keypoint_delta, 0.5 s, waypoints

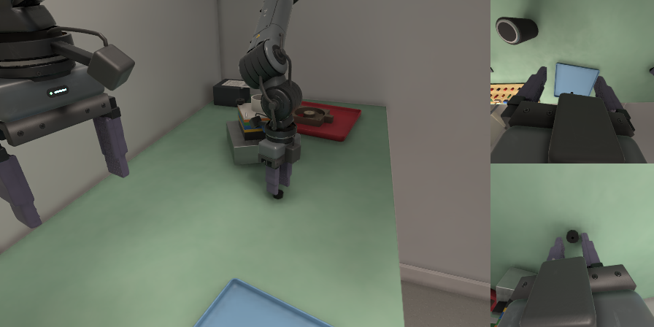R 71 414 622, 0 100 0, -68 0 -74, 36. L -186 185 280, 0 100 0, 53 0 85, 94. Base. Camera 453, -1 50 87, 100 2 0

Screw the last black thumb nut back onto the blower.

R500521500499499501499499501 L500500500 B500500500
